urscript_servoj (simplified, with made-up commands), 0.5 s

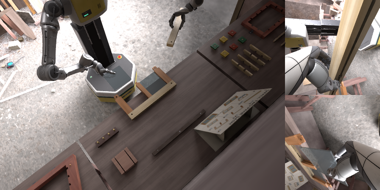R joints 51 50 -126 116 -50 -69 -65, 448 -121 51, 80 59 14, 21 -6 -98, 0, tips 17 42 134, 25 58 135, 6 56 134, -11 53 131. L joints 68 83 -122 73 -5 82 -29, 498 461 152, 41 -65 -64, 84 54 0, 41, tips 14 -22 134, 25 -79 135, 7 -79 135, -11 -73 131. Torso joints 786. Base. Camera 1326 -423 1388, -40 23 -89, 63 77 -8
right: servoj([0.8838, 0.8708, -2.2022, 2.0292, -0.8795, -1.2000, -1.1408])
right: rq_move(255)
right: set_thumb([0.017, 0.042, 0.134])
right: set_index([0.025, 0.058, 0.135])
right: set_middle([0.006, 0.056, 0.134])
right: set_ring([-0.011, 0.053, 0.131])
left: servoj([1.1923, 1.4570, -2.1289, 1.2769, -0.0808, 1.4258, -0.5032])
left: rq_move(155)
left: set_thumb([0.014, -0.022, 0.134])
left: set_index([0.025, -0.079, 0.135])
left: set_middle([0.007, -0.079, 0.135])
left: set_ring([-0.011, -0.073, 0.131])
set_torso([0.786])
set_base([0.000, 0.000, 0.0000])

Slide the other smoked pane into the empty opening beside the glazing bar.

right: servoj([0.8419, 0.8255, -2.1990, 1.9233, -0.9080, -1.1822, -1.0930])
right: set_thumb([0.014, 0.059, 0.127])
right: set_index([0.023, 0.047, 0.131])
right: set_middle([0.006, 0.053, 0.133])
right: set_ring([-0.011, 0.053, 0.132])
left: servoj([1.1939, 1.4586, -2.1291, 1.2783, -0.0823, 1.4259, -0.5017])
left: rq_move(191)
left: set_thumb([0.022, -0.056, 0.124])
left: set_index([0.023, -0.057, 0.129])
left: set_middle([0.006, -0.067, 0.132])
set_base([0.000, 0.000, -0.0001])
